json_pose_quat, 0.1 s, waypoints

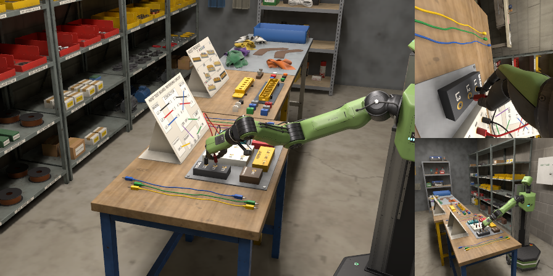R 417 -673 877, -54 -36 -77, 60 -80 -5, 0, tips 15 36 124, 19 57 125, 7 45 63, -10 43 56. Base. Camera 1854 182 1676, -78 -48 -40, -53 85 1
{"arm": {"position": [0.417, -0.673, 0.877], "rotation": [0.086, 0.889, 0.305, -0.332], "gripper": 0.000, "thumb": [0.015, 0.036, 0.124], "index": [0.019, 0.057, 0.125], "middle": [0.007, 0.045, 0.063], "ring": [-0.010, 0.043, 0.056]}, "base": [0.000, 0.000, 0.000]}

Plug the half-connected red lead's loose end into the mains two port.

{"arm": {"position": [0.417, -0.673, 0.879], "rotation": [0.089, 0.888, 0.311, -0.328], "thumb": [0.016, 0.046, 0.121], "index": [0.018, 0.047, 0.122]}, "base": [0.000, 0.000, 0.001]}
